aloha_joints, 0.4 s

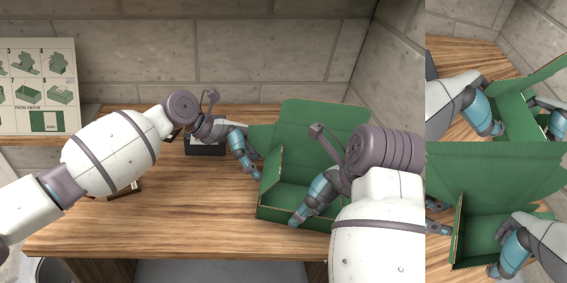R joints 27 16 0 99 23 -100 39, 636 -263 856, -28 45 -84, 79 -39 -47, 58, tips 19 13 153, 30 95 154, 6 88 152. L joints 48 8 -36 68 68 -63 33, 725 -162 890, -45 -73 -51, -89 30 35, 40, tips 17 -17 153, 21 -100 152, 9 -54 82. Torso joints 554. Base. Camera 237 -166 1379, 73 20 -65, 25 -97 -1
[0.839, 0.136, -0.636, 1.195, 1.179, -1.093, 0.574, 0.33, 0.017, -0.017, 0.153, 0.021, -0.100, 0.152, 0.009, -0.054, 0.082, 0.471, 0.272, 0.008, 1.721, 0.407, -1.753, 0.687, 0.49, 0.019, 0.013, 0.153, 0.030, 0.095, 0.154, 0.006, 0.088, 0.152, 0.554, 0.000, 0.000, 0.000]

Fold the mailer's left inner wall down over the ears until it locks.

[0.841, 0.134, -0.638, 1.196, 1.171, -1.092, 0.586, 0.37, 0.021, -0.014, 0.153, 0.021, -0.099, 0.151, 0.009, -0.054, 0.088, 0.505, 0.263, 0.007, 1.657, 0.426, -1.760, 0.679, 0.58, 0.022, 0.016, 0.154, 0.030, 0.105, 0.155, 0.006, 0.108, 0.156, 0.553, 0.000, 0.000, 0.001]
